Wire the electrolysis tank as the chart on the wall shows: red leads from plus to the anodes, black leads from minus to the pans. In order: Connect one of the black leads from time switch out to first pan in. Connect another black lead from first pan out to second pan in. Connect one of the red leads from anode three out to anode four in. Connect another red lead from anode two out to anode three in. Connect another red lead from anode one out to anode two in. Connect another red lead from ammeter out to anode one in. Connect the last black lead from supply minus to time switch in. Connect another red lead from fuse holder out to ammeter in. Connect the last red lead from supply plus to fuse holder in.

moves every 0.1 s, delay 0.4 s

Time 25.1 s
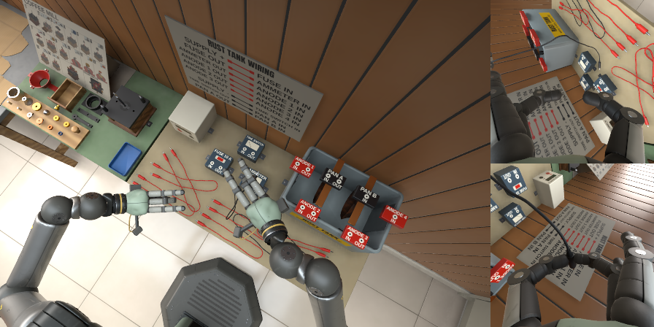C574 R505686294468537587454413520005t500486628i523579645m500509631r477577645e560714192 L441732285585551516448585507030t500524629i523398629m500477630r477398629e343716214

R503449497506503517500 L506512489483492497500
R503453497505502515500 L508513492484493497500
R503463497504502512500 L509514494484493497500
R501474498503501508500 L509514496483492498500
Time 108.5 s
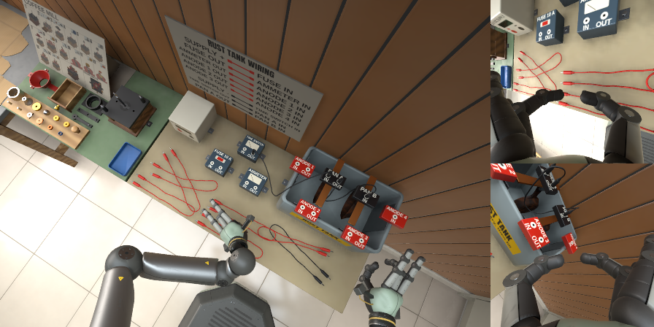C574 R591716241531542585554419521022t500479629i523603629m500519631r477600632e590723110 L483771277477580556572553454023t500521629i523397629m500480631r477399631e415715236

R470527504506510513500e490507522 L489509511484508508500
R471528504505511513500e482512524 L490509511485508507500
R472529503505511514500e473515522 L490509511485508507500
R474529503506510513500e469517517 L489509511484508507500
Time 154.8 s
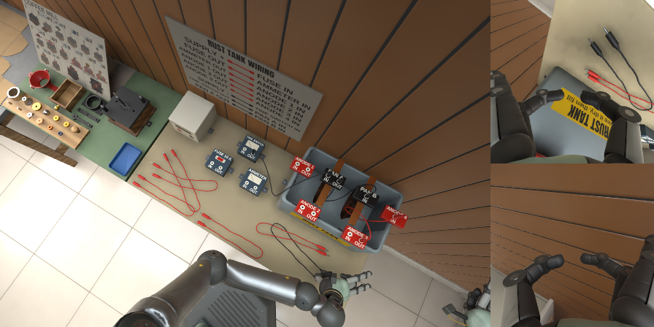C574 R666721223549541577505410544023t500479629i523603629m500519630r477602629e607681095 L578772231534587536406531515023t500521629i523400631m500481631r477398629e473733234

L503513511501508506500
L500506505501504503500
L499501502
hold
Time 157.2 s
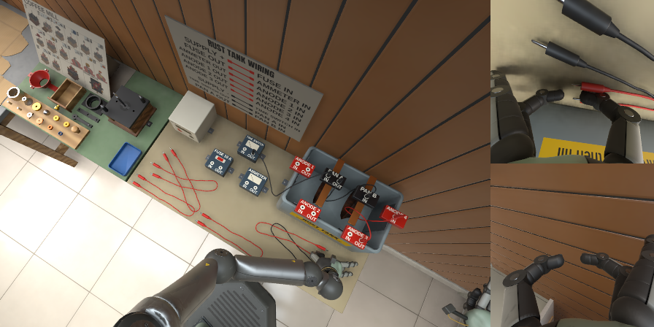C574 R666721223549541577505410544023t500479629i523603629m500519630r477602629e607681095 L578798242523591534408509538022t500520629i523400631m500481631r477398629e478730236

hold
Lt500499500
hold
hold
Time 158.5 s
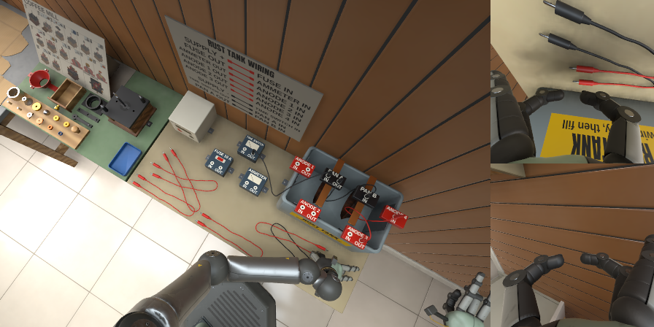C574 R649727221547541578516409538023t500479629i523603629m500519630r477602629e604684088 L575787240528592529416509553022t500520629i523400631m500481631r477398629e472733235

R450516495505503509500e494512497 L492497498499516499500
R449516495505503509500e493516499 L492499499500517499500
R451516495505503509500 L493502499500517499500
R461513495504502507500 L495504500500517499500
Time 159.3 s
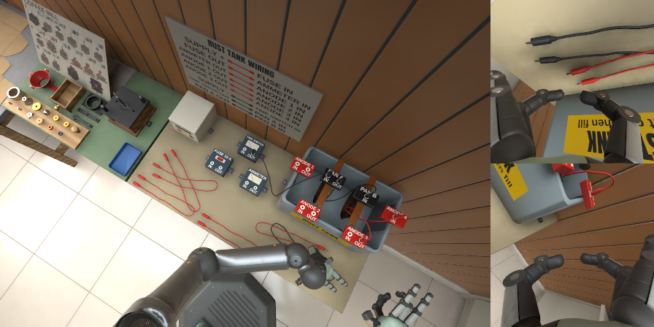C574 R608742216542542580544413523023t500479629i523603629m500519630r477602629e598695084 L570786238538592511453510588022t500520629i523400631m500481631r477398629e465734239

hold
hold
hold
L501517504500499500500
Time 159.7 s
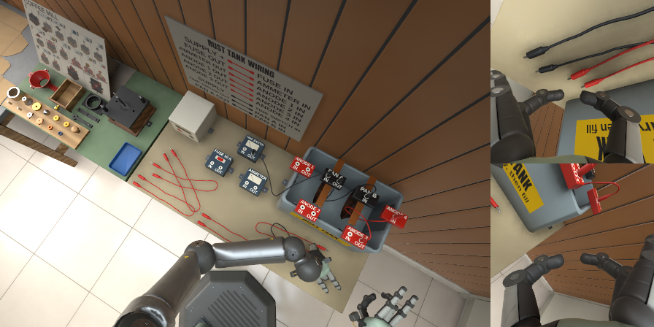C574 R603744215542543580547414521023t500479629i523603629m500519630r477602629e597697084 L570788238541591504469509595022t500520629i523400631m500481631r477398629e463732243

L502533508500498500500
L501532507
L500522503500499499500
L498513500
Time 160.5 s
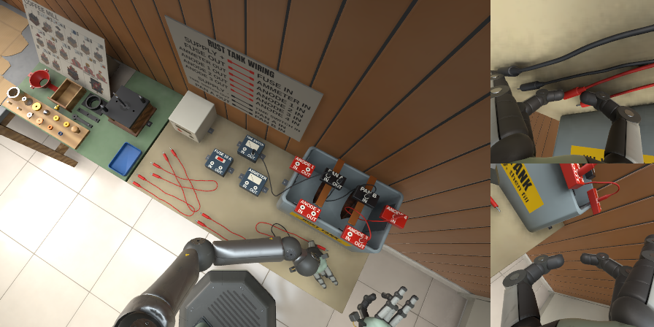C574 R603744215542543580547414521023t500479629i523603629m500519630r477602629e597696084 L572800241542591505467510594022t500520628i523398629m500481631r477398629e463732244

Li500501501m500505500
L497506497t500498502m500505499
Lm500505500
Lt500498502m500505500
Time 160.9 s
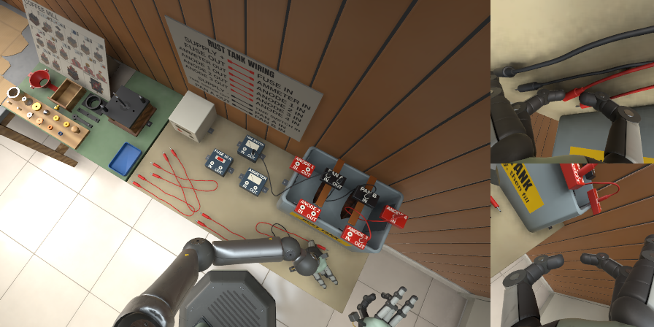C574 R602744216542543580547414521023t500479629i523603629m500519630r477602629e597697085 L572801242542591506467510594016t500518627i523396628m500484631r477398629e463731244

Lt500501501i500503503m500504498r500500501
Lt500496499i500506505m500510494r500503503
Lt500492496i500506505m500516489r500506505
Lt500491496i500506505m500515489r500506505
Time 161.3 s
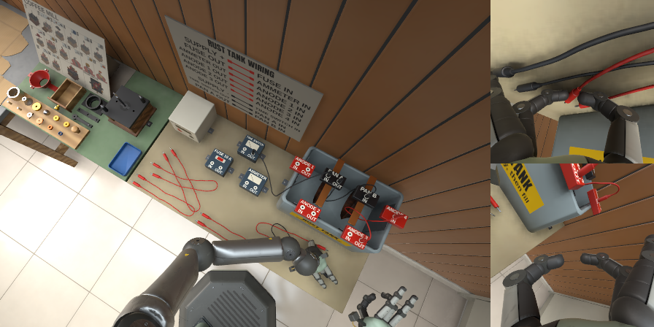C574 R602744216542543580547414521023t500479629i523603629m500519630r477602629e597697085 L572801242542591506467509594011t500517627i523396627m500488631r477398629e463732244

Lt500489496i500506505m500516490r500506505
Lr500506505
Li500506505r500507505
Li500506505r500507505
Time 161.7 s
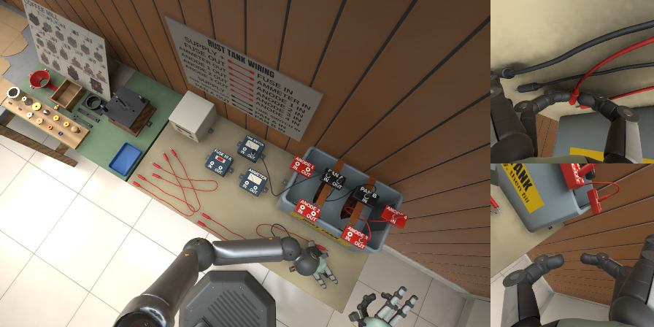C574 R603744216542543580547414521023t500479629i523603629m500519630r477602629e597697085 L572801241542591505467510594007t500516626i523397628m500491629r477402633e463732244

Rt500498500m500502500 L497504498r500506504
Rt500496500m500504500 L497500498i500506505m500517489r500506504
L497494499
L498485500i500506505
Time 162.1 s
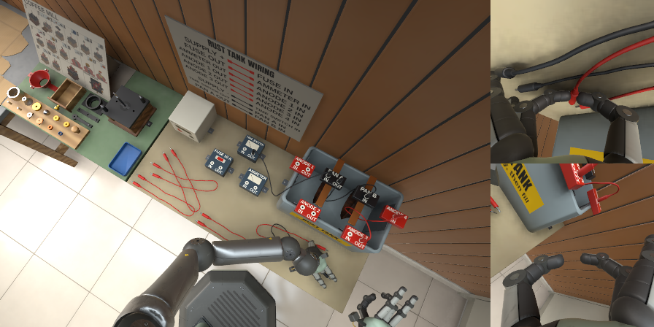C574 R603744216542543580547414521023t500479629i523603629m500519630r477602629e597697085 L572801241542591505467510594007t500515626i523397629m500491629r477409639e463732244

Rt500499500 L498475500t500490495i500506505
L497463499500503498500t500493497i500506505m500513492
L495454499500506496500t500495498i500507505m500510494
L492453500500510493500t500494497i500507504m500512492
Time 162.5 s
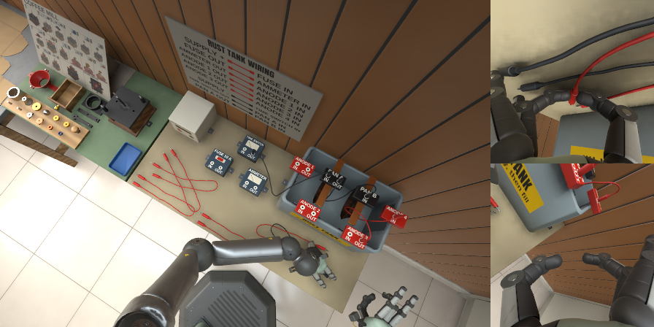C574 R603744216541543580547414521029t500476629i523603629m500523630r477602629e597697085 L571798241541591505467510594006t500514627i523402633m500491630r477415642e462732244

L491455500500514490500t500492496i500507504m500514491
L489457501501515489500t500491495i500507504m500516490
L489458500501515489500t500490494i500507504m500518488
L489459499501515488500i500507504
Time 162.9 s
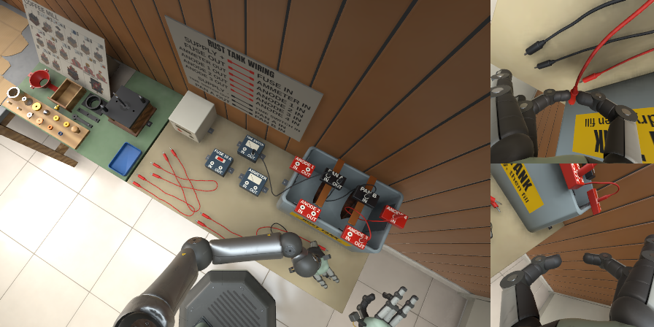C574 R603744215541543580547414521030t500475629i523603629m500523630r477602629e597697085 L570780240547588501476512596006t500514627i523410639m500491630r477415642e460731246

L489459500502515487500t500488494i500507503m500520487
L488459500502514487500
L488459499502514487500
L489458499503514486500e481494507
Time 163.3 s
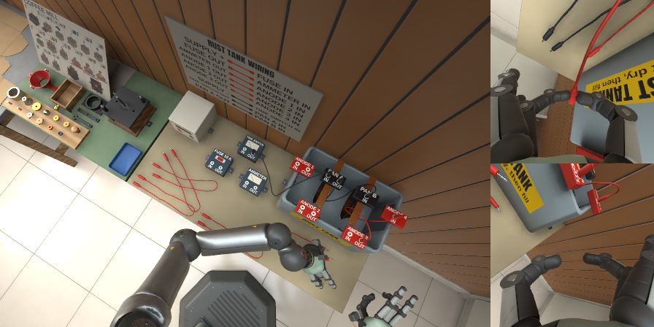C574 R603744216541543580547414521030t500475629i523603629m500523630r477602629e597697085 L566762240561579491500511599006t500514627i523418643m500491631r477415642e451729252

L489459500503513486500
L489459499504512485500
L489458499504512485500
L489459499504511485500
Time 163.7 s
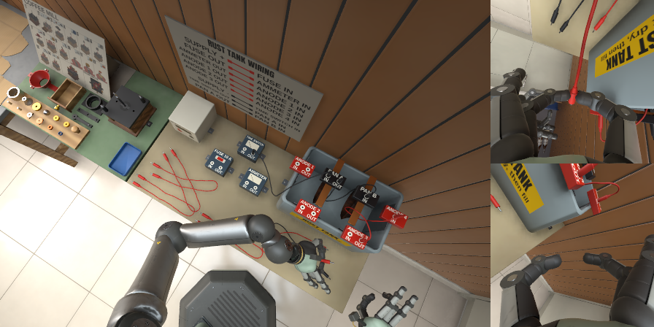C574 R603744216542543580547414521030t500475629i523603629m500523630r477602629e597697085 L561744240572566480523504597006t500514628i523422645m500491631r477415642e441726257

R498500499 L490460500504510484500
R491502498501501502500 L490460499505510484500
R481504497502501504500 L490459499505509484500e490497501
R473506496504503509500 L490458499505509484500t500490494m500518488e491499499
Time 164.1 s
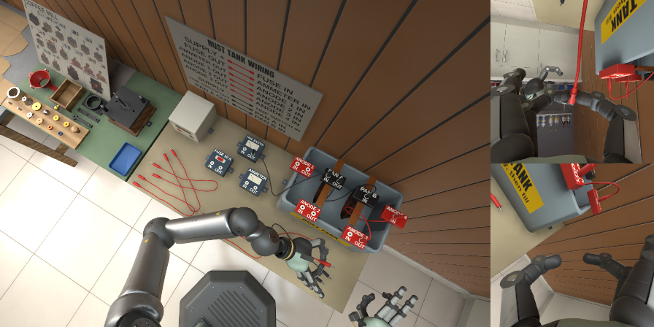C574 R603744216542543580547414521030t500475629i523603629m500523630r477602629e597696085 L557725239581551471539491592006t500514628i523423645m500491632r477415642e433723260

R469508495506504513500 L491458499505508483500t500489493m500519487
R468508494507505515500 L492458499506508482500t500490494m500518488
R467509494507505516500 L492458499506507482500t500489493m500519487
R468509495507505515500 L492459499505506483500t500490494m500518488
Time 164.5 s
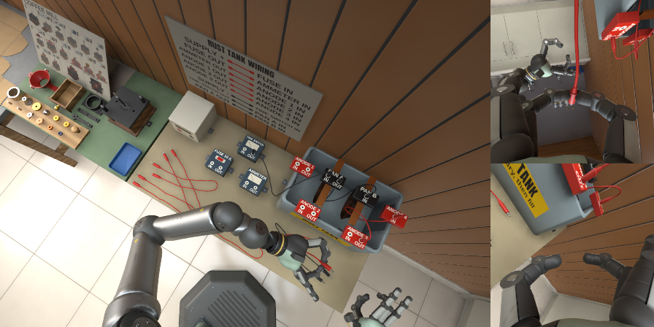C574 R596746215540543581554418517030t500475629i523603629m500523630r477602629e595700085 L553707239586534463547473584006t500514628i523423645m500491632r477415642e428721260

R467509495506505515500 L493459499505506482500t500491494i500501501m500516489
R466509495506505516500e487518503 L493457499506505481500t500492495m500514491
R467509495506505516500e486518503 L493457499506504481500t500494496m500512493
R467509495506505515500e483518502 L495458499506503482500t500495497m500510494
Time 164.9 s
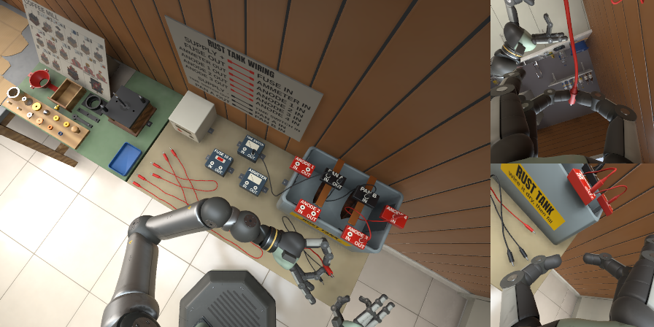C574 R582750213536543583572431505030t500475629i523603629m500523630r477602629e590707084 L549689238589515456546454576006t500514628i523423645m500491632r477415642e425720260

R467509495506505515500 L496458499505503482500
R467510495506505516500 L496457499505502481500i500499500
R468510496505505516500 L496458499505502481500e519505499
R467510497505505516500 L497457498505501481500
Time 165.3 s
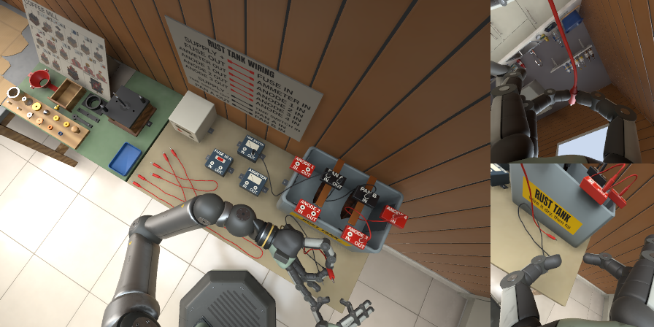C574 R567754211532544584586450494030t500475629i523603629m500523630r477602629e583715084 L547671238587496451535436568006t500514628i523423646m500491632r477415642e427721260

R467511498505506516500 L499459499505500482500
R468512499504505516500 L499468499504500486500
R470512500504505515500 L499476499502500489500
R478510503504504512500 L499487499501500494500
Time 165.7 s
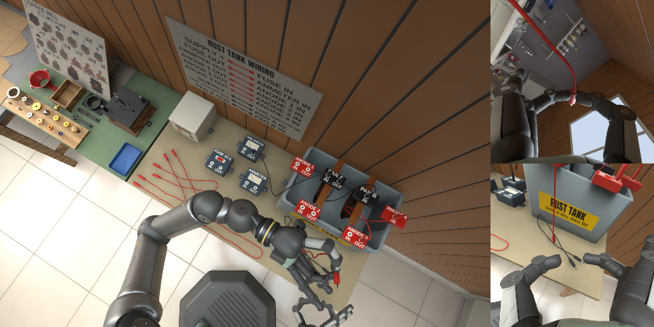C574 R553759209528545585595473483030t500475629i523603629m500523630r477602629e574722084 L545652238582476448517423562006t500514628i523422646m500491632r477415642e434722260

R485508506503503509500e494507508
R493505504501501505500e499503507
hold
R500500499500500500500
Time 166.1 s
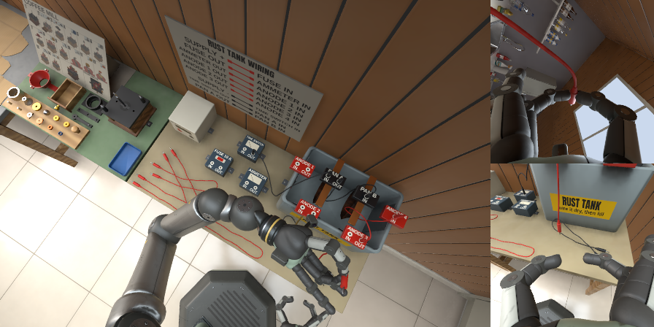C574 R541764210524545586597495475030t500475629i523603629m500523630r477602629e566728085 L545641238577466447504419558006t500514628i523422646m500491632r477415642e440722261

hold
hold
hold
R500499499
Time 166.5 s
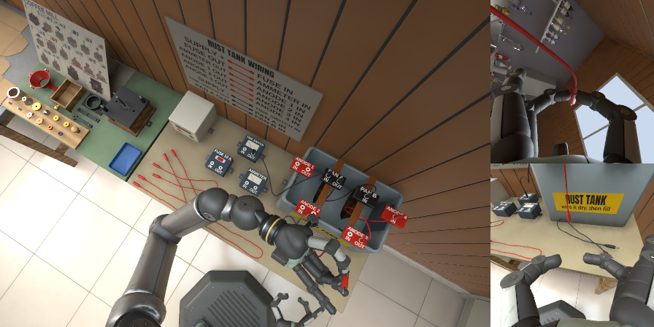C574 R540766211523545586597500474030t500475629i523603629m500523630r477602629e565729087 L545641238577466447504419558006t500514628i523422646m500491632r477415642e440722261

L500500498
hold
R500500499
hold
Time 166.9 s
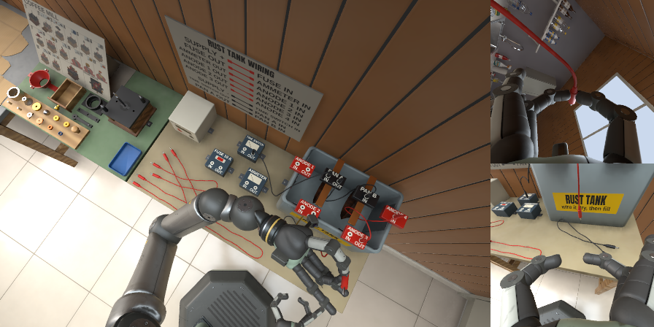C574 R540766211523545586597500474030t500475629i523603629m500523630r477602629e565729087 L545641238577466447504419558006t500514628i523422646m500491632r477415642e440722261

hold
hold
hold
hold
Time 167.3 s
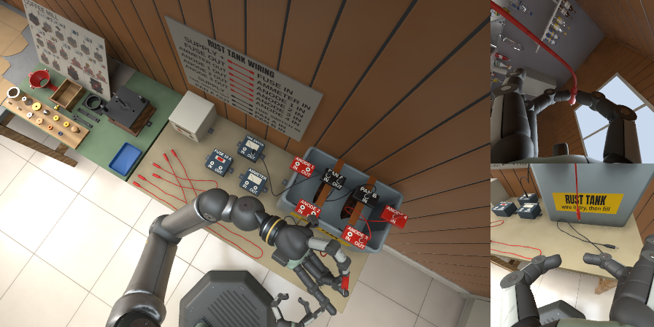C574 R540766211523545586597500474030t500475629i523603629m500523630r477602629e565729087 L545642238577466447504419558006t500514628i523422646m500491632r477415642e440722261

hold
hold
hold
hold
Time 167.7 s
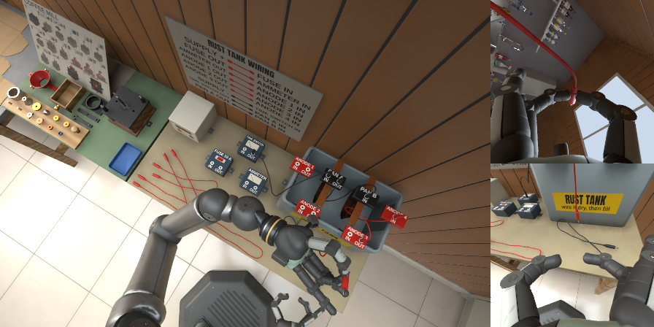C574 R540766211523545586597500474030t500475629i523603629m500523630r477602629e565729087 L545642238577466447504419558006t500514628i523422646m500491632r477415642e440722261

hold
hold
hold
hold
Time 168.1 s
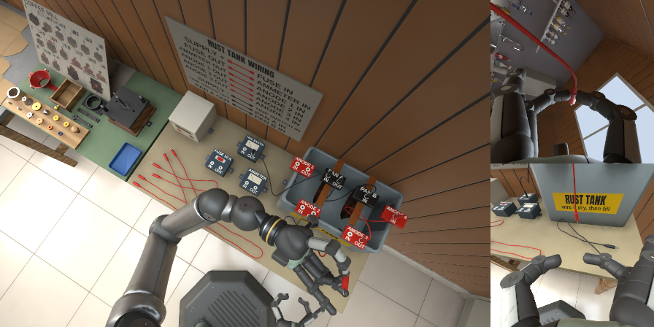C574 R540766211523545586597500474030t500475629i523603629m500523630r477602629e565729087 L545642238577466447504419558006t500514628i523422646m500491632r477415642e440722261

hold
hold
hold
hold
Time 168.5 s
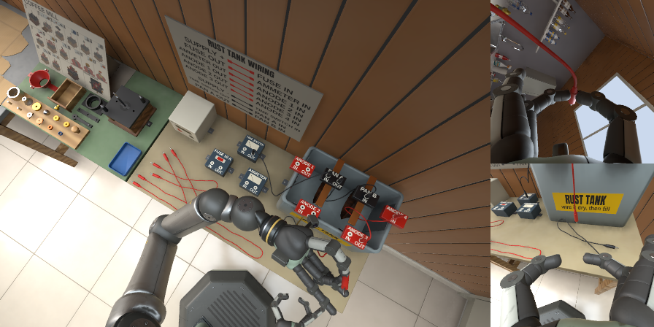C574 R540766211523545586597500474030t500475629i523603629m500523630r477602629e565729087 L545642238577466447504419558006t500514628i523422646m500491632r477415642e440722261

hold
Li500499499m500509495
hold
hold
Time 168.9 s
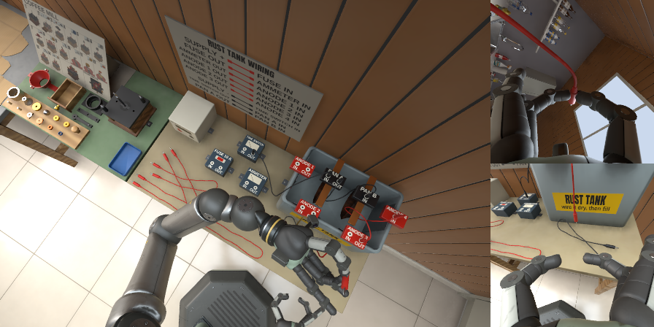C574 R540766211523545586597500474030t500475629i523603629m500523630r477602629e565729087 L545642238577466447504419558006t500514628i523422646m500491632r477415642e440722261

Li500501500
hold
hold
hold
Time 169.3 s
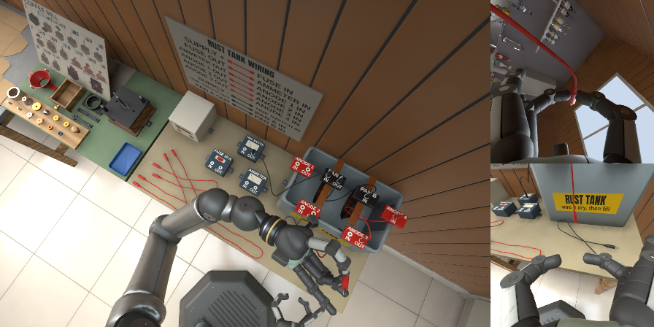C574 R540766211523545586597500474030t500475629i523603629m500523630r477602629e565729087 L545642238577466447504419558006t500514628i523422645m500491632r477415642e440722261

hold
hold
hold
hold
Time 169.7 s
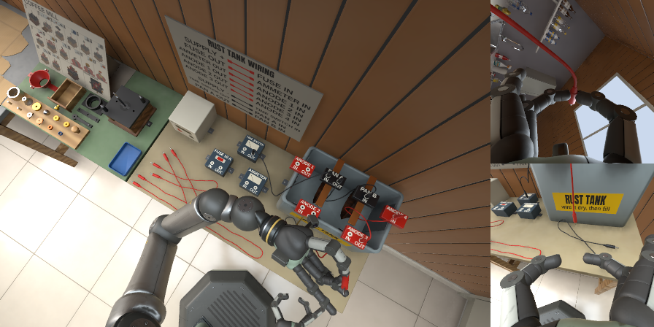C574 R540766211523545586597500474030t500475629i523603629m500523630r477602629e565729087 L545642238577466447504419558006t500514628i523423645m500491632r477415642e440722261

hold
hold
hold
hold
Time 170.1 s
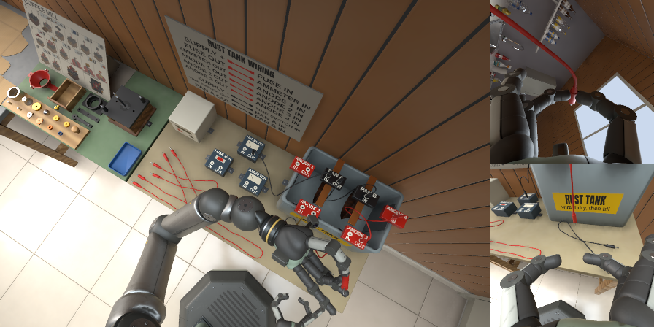C574 R540766211523545586597500474030t500475629i523603629m500523630r477602629e565729087 L545642238577466447504419558006t500514628i523423645m500491632r477415642e440722261

hold
hold
hold
R506505518501500499500
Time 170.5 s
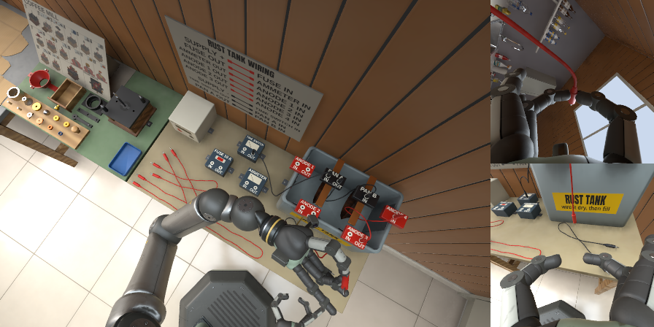C574 R540766211523545586597500474030t500475629i523603629m500523630r477602629e565729087 L545642238577466447504419558006t500514628i523423645m500491632r477415642e440722261

R513511538
R516514547501500498500
R516514547502500498500e505509538
R515514545502499498500
R514512541501499498500
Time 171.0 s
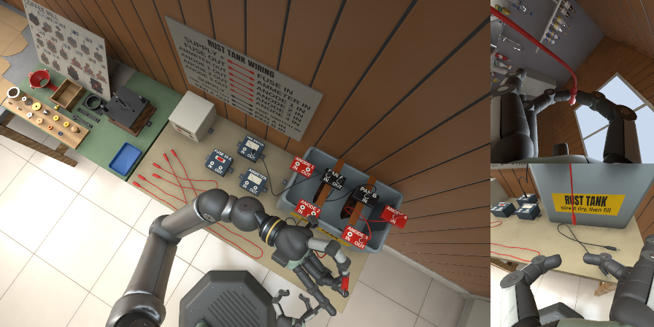C574 R542768219524544586597499474030t500475629i523603629m500523630r477602629e566731093 L545642237577466447504419558006t500514628i523423645m500491632r477415642e440722261

R509507525
hold
R499499499
hold
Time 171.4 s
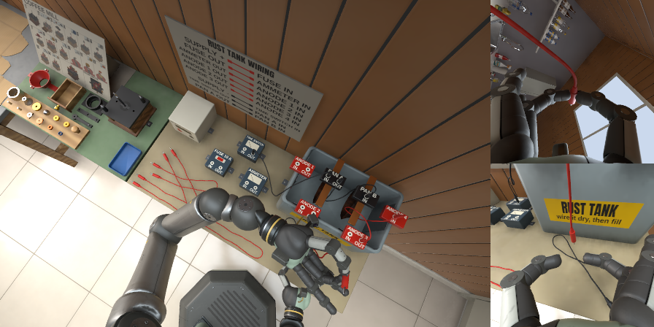C574 R549775239525542587596496474030t500475629i523603629m500523630r477602629e566735108 L545642238577466447504419558006t500514628i523423645m500491632r477415642e440722261

hold
R500499499
hold
hold
